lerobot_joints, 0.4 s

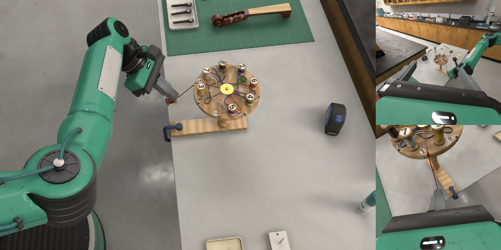R joints 75 -12 -100 70 -139 92 111, 627 160 91, 59 -25 -77, -39 -92 0, 0. L joints 18 58 22 107 -68 76 -46, 543 432 428, 56 -78 -29, -83 -53 -18, 110. Torso joints 671. Camera 626 -370 857, 3 50 -87, 99 -11 -2
{"right_j1.pos": 75.4, "right_j2.pos": -11.7, "right_j3.pos": -100.1, "right_j4.pos": 70.1, "right_j5.pos": -139.4, "right_j6.pos": 91.8, "right_j7.pos": 110.5, "right_grip.pos": 0, "left_j1.pos": 17.6, "left_j2.pos": 57.6, "left_j3.pos": 21.7, "left_j4.pos": 106.6, "left_j5.pos": -68.0, "left_j6.pos": 76.0, "left_j7.pos": -45.6, "left_grip.pos": 100, "t1.pos": 671.0}

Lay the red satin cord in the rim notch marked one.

{"right_j1.pos": 74.8, "right_j2.pos": -11.4, "right_j3.pos": -101.5, "right_j4.pos": 64.7, "right_j5.pos": -141.0, "right_j6.pos": 87.2, "right_j7.pos": 108.0, "right_grip.pos": 0, "left_j1.pos": 17.5, "left_j2.pos": 57.6, "left_j3.pos": 21.7, "left_j4.pos": 106.5, "left_j5.pos": -67.9, "left_j6.pos": 76.1, "left_j7.pos": -45.6, "left_grip.pos": 100, "t1.pos": 670.9}
